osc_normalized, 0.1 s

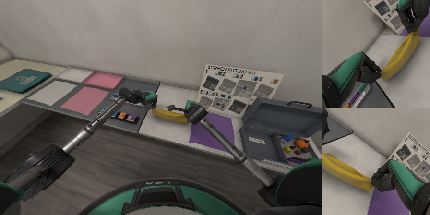R 461 -170 100, 17 0 -99, 93 -32 16, 0, tips 15 38 124, 22 49 125, 4 48 124, -12 47 122, -28 49 110. L 528 21 101, 11 -10 -99, -72 68 -15, 0, tips 14 -37 125, 22 -49 125, 4 -49 125, -13 -47 122, -28 -49 109. Base. Camera 93 -4 604, 64 -3 -77, -5 -100 0

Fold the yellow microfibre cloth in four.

[-0.076, 0.026, -0.085, -0.013, -0.023, 0.000, 1.00, 0.000, 0.000, 0.000, 0.000, 0.000, 0.000, 0.000, 0.000, 0.000, 0.000, 0.000, 0.000, 0.000, 0.000, 0.000, -0.076, 0.028, -0.085, 0.003, -0.023, 0.000, 1.00, 0.000, 0.000, 0.000, 0.000, 0.000, 0.000, 0.000, 0.000, 0.000, 0.000, 0.000, 0.000, 0.000, 0.000, 0.000, 0.000, 0.000, 0.000]
